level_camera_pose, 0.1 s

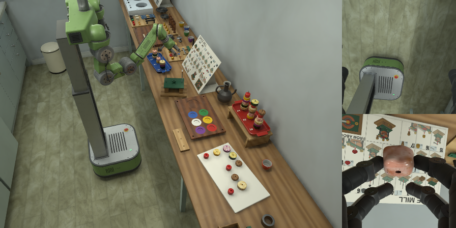R 37 1006 1641, 49 82 29, -52 1 86, 30, tips 18 -23 146, 18 22 146, -18 16 144, -18 -15 145. L -662 1133 2240, 0 100 0, 93 0 37, 126, tips 18 74 147, 18 -74 147, -18 -74 147, -18 74 147. Base. Camera 2141, 0 71 70, 100 0 0
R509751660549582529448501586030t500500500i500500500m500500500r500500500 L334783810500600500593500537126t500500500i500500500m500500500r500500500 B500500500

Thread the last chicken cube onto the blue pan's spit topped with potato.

R509752660549582529448501586015t500505499i500493498m500501500 L335783810500600500593500537126 B497532500
